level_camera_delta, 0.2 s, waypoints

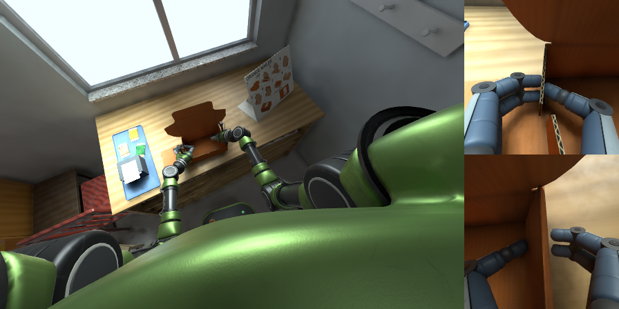R -78 843 524, -28 75 60, 92 2 40, 27, tips 0 -25 128, 12 19 129, -12 19 129. L -292 830 434, -27 43 86, 96 3 28, 0, tips 0 8 129, 12 -7 130, -12 -6 130. Base. Camera 1647, 0 91 41, 100 0 0

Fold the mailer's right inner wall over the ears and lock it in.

R500498500501500501483t500504499i500499500m500499500 L500500500500500500500t500489493i500511491m500511493 B500500500
